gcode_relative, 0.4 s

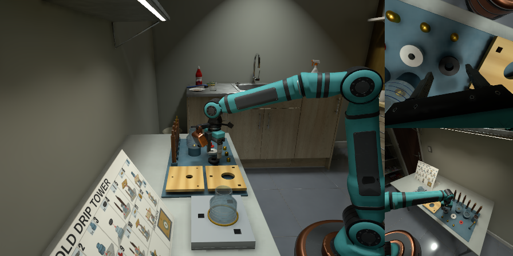R 709 -128 64, 0 0 -100, -67 74 0, 78. Camera 586 912 562, 20 -92 -33, -98 -21 -2

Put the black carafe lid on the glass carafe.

G91 G1 X0.4 Y1.1 Z-1.2
